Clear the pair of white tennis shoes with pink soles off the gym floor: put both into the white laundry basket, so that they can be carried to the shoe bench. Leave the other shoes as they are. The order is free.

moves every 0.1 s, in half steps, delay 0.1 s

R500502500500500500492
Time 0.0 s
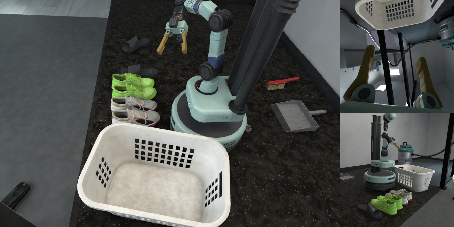C548 R510628442484550415586465463100e555598456

R498510501502498503500
R495520503505492507500
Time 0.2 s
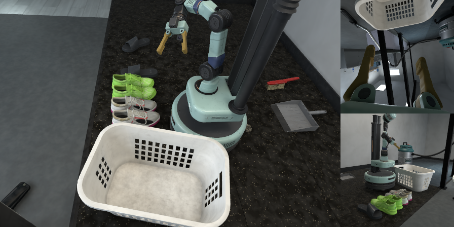C548 R510628442484550415586465463100e554598456

R489534505511486512500
R485546506514482517500
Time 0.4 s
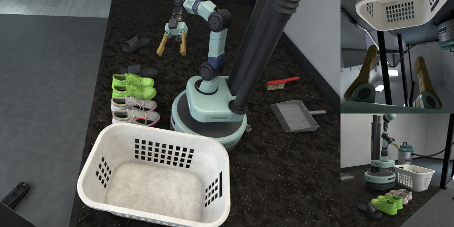C548 R509631443486552416589470466092e553598457

R483554507516480520500
R484560509518478522500
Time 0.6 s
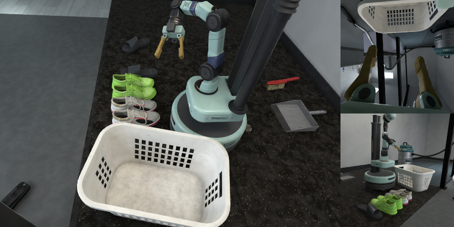C548 R507636443488556418593478472092e551598458

R482564510520476522500
R481564511521476524500
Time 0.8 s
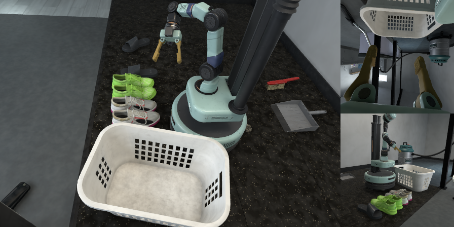C548 R505643444491560421597488479092e549599459

R482564512520476525500
R482564512519476524500
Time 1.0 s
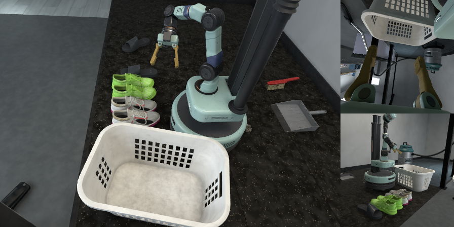C548 R503649446492565424599498487092e547599461

R481562511520476522500
R481562511521476524500
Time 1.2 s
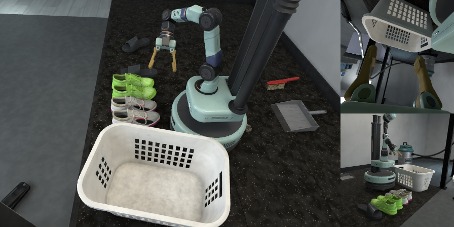C548 R501656447493569428600506497092e545600462

R482562512520476525500
R480564514519476524500
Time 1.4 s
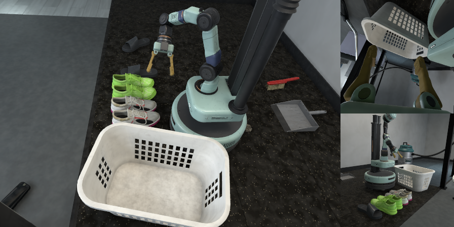C548 R499662448493573432599515506092e543600462

R480564514519476524500
R479566512519474524500
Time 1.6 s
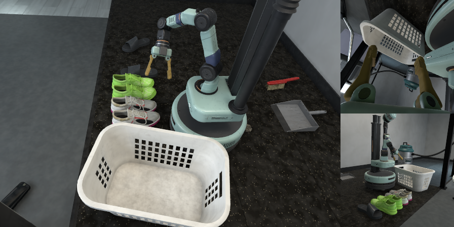C548 R497667449493576436597521514092e541601463

R477566513520476525500
R477566513521476524500
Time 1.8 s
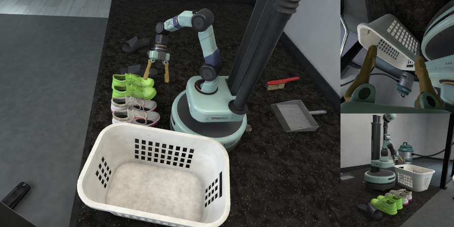C548 R495674450492580440593527525092e539602464

R480566514520476522500
R480566514519474524500
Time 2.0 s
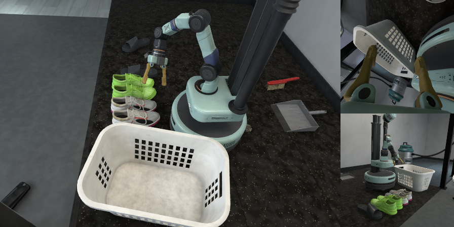C548 R493681452491583445588533535092e536603464

R479566512519474524500
R481564511521476524500
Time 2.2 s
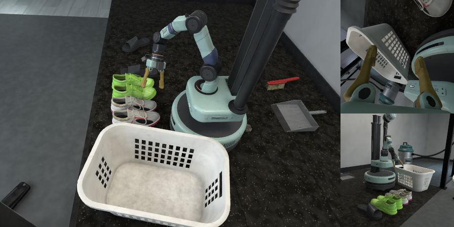C548 R490689453488586451579538548092e531606465

R482562512521476524500
R482560512520474522500
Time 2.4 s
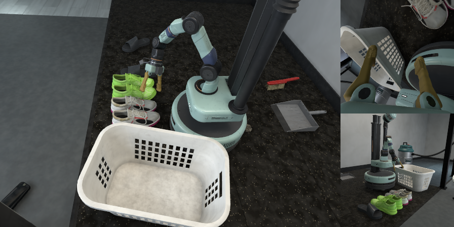C548 R488696454485589456571541558092e529607466

R484558511519474521500
R485556513519474521500
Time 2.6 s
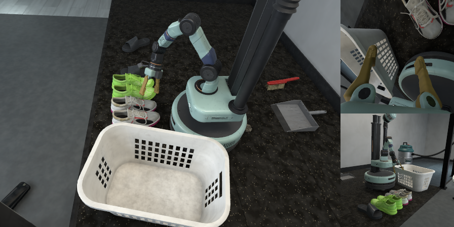C548 R486702456482590460562541567092e526610466

R485554513522472521500
R486552512521472520500
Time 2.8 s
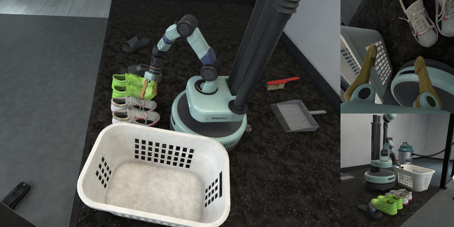C548 R485707457479591465552540576092e523612467

R487548514521472520500
R487544516521472517500
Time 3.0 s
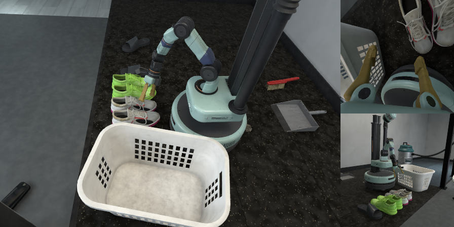C548 R483712458477592469541538583092e521614467

R487542516523470516500
R487540516523470516500
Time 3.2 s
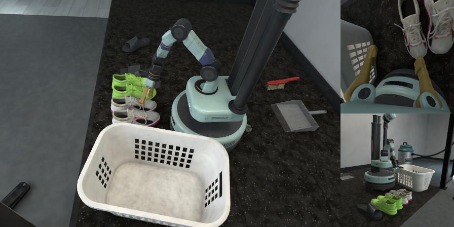C548 R482717460475593474530533590092e518617467

R489540515522470514500
R489538515521468512500
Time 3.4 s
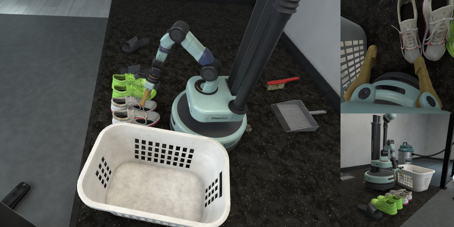C548 R481721462472594479519527595092e516619467

R487540516522468511500
R488540518523468509500
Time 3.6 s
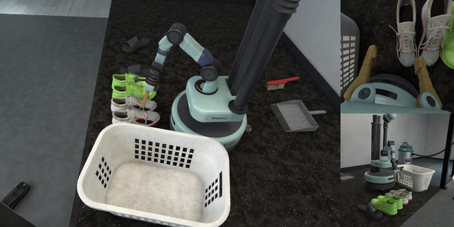C548 R479724463471594483506520598092e514622468

R490542517522470507500
R489540515519474506500
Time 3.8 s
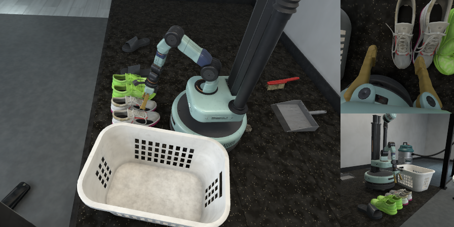C548 R478729465471595487495513599092e512626468

R486540512516478506500
R486542507513482505500
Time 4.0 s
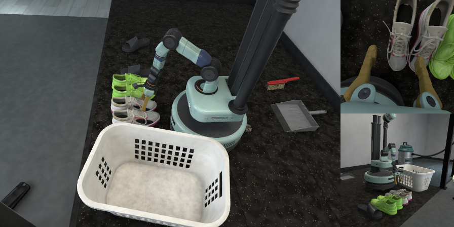C548 R477733467470595490487507599092e510629468

R489540505509486503500
R492532503
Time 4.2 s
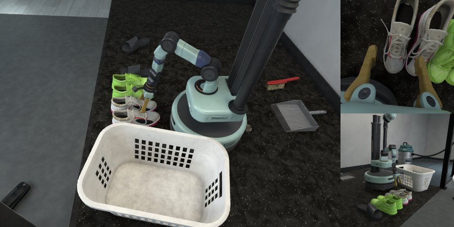C548 R476737467469595492482503598092e508633468

R494520502503498501500
hold
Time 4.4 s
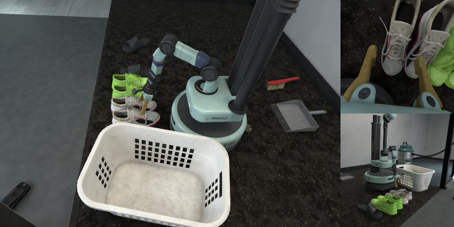C548 R475739467469595492481502598092e507635468

hold
R499504498
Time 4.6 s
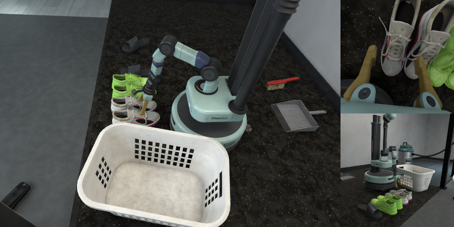C548 R475739467469595492481502598092e507636468

R493516497499500503500
R488532496
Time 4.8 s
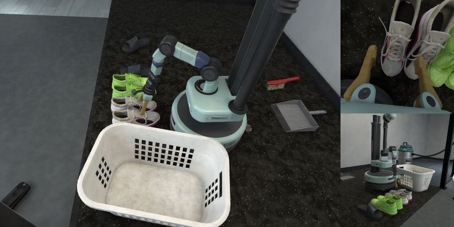C548 R474740467469595492481502598092e507637467

R482548495499500503500
R477558494499500503500
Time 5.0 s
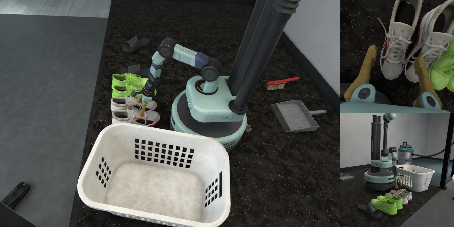C548 R473745467468594492481502598092e506641467

R477558494498500504500
R479554495
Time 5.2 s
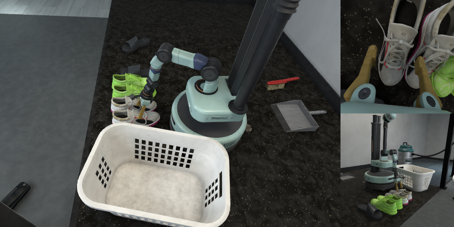C548 R471750466467594492481502598092e505645467

R481546496499500503500
R483538497501500502460
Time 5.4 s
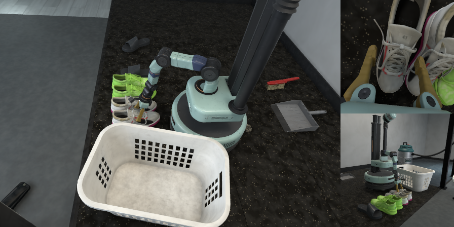C548 R468756465466594491481502598092e504653466

R489526498501500502460
R493518500500500500460
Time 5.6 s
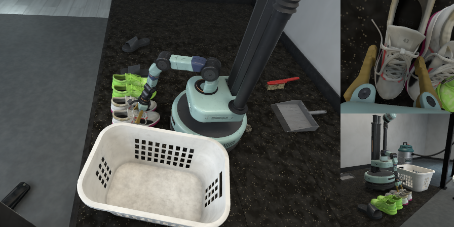C548 R467759465466594492481502598089e504657466

R496510501500500500460
R498506501500502500460
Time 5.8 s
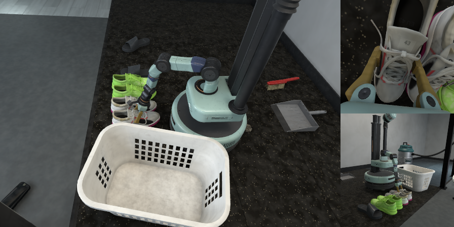C548 R467759465466594491480502598068e504658466

R498506501501500502490
R498506501501500502490
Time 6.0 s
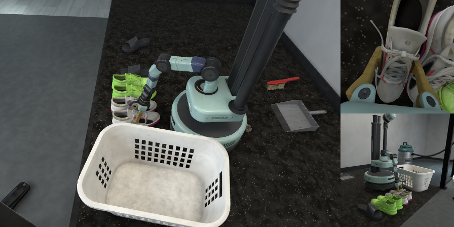C548 R467759465466593491480502598063e504658466

R498506501502500499490
R498506501502500499490
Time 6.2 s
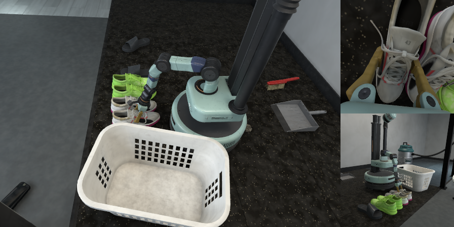C548 R467759465466593491480502598061e504658466

R498506501502500499490
R498506501502500499490
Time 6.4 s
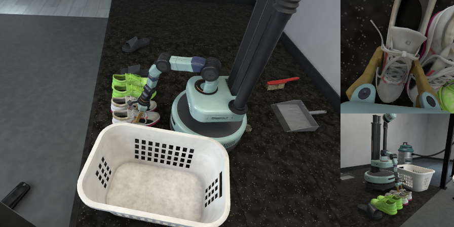C548 R467759465466594491480502598062e504658466

hold
hold
